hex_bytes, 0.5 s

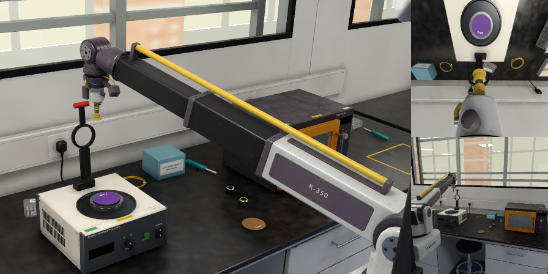R -269 583 1556, 0 100 0, -59 0 -81, 40. Camera 954, 2 37 93, 100 -6 0

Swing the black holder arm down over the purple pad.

3B96EB68B800800800000
